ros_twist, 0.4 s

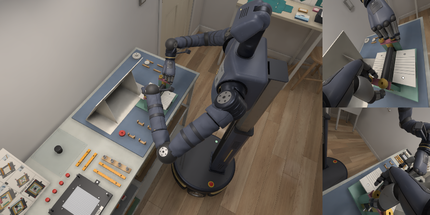R 374 -118 151, 0 0 -100, -18 98 0, 21, tips 12 20 125, 15 69 126, 6 43 74, -10 40 66, -22 40 59. L 451 47 151, 0 0 -100, -43 90 0, 21, tips 17 -20 125, 15 -69 125, 6 -43 74, -10 -40 66, -22 -39 60. Base. Camera 234 812 1194, 12 -56 -82, -97 -25 4

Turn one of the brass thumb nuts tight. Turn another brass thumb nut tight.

right_twist: {linear: {x: 0.079, y: -0.016, z: -0.001}, angular: {x: -0.01, y: -0.01, z: 0.00}}
right_gripper: {position: 0.016}
right_thumb: {thumb_x: 0.002, thumb_y: 0.002, thumb_z: 0.002}
right_index: {index_x: 0.000, index_y: 0.000, index_z: 0.000}
right_middle: {middle_x: 0.000, middle_y: 0.000, middle_z: 0.000}
right_ring: {ring_x: 0.000, ring_y: 0.000, ring_z: 0.000}
right_little: {little_x: 0.000, little_y: 0.000, little_z: 0.000}
left_twist: {linear: {x: -0.081, y: -0.005, z: 0.001}, angular: {x: 0.00, y: 0.00, z: 0.00}}
left_gripper: {position: 0.016}
left_thumb: {thumb_x: 0.000, thumb_y: 0.000, thumb_z: -0.001}
left_index: {index_x: 0.000, index_y: 0.000, index_z: 0.000}
left_middle: {middle_x: 0.000, middle_y: 0.000, middle_z: 0.000}
left_ring: {ring_x: 0.000, ring_y: 0.000, ring_z: 0.000}
left_little: {little_x: 0.000, little_y: 0.000, little_z: 0.000}
cmd_vel: {linear: {x: 0.000, y: 0.000}, angular: {z: 0.000}}
